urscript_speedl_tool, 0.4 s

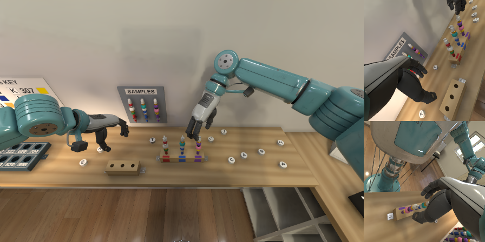R 67 370 320, 0 100 0, -72 0 -69, 52, tips 15 13 125, 24 79 126, 7 80 125. L -225 391 297, 0 100 0, -47 0 -88, 57, tips 15 -11 124, 24 -83 125, 6 -82 125. Base. Head 0 45. Camera 548, 0 71 71, 100 0 0

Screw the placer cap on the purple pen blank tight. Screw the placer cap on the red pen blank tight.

speedl(in_tool([-0.002, 0.000, 0.003, 0.01, 0.01, -0.32]), a=5) # right
rq_move(187) # right
set_thumb([0.000, 0.023, 0.000]) # right
set_index([0.000, -0.023, 0.000]) # right
set_middle([0.000, -0.021, 0.000]) # right
speedl(in_tool([0.073, -0.048, -0.016, 0.00, 0.00, -0.45]), a=5) # left
rq_move(182) # left
set_thumb([0.000, -0.028, 0.000]) # left
set_index([0.000, 0.025, -0.001]) # left
set_middle([0.000, 0.022, 0.000]) # left
set_base([0.000, 0.000, 0.000])
set_head([0.00, 0.00])
